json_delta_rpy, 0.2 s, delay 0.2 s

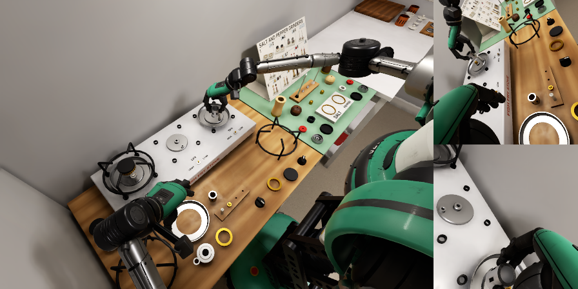R 591 -52 176, 0 -1 -100, 87 49 -1, 23, tips 15 28 124, 24 66 125, 5 66 125, -10 43 56, -22 42 51. L 347 324 244, 0 0 -100, -35 94 0, 96, tips 15 12 123, 21 -106 124, 4 -106 125, -13 -107 122, -28 -104 102. Base. Camera 157 390 790, 40 -43 -81, -71 -71 2

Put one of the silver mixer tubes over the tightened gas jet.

{"right": {"position": {"x": 11.0, "y": -8.1, "z": -20.8}, "rotation": {"roll": -0.1, "pitch": -0.2, "yaw": 2.7}, "grip": 0.08}}
